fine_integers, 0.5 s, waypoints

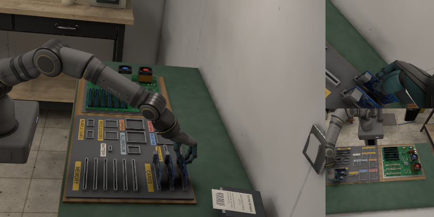R 659 -207 71, 5 -5 -100, 100 -7 6, 0, tips 12 33 104, 20 44 105, 6 45 105. Base. Camera 381 -1149 798, 17 85 -49, 98 -12 13
65910,-20694,7147,22509,20875,128,0,1231,3299,10403,2042,4448,10517,556,4544,10455,0,0,0

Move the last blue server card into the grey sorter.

65912,-20703,7028,22512,20867,131,602,1220,2998,10440,2053,4846,10529,563,4956,10488,1,-14,-3
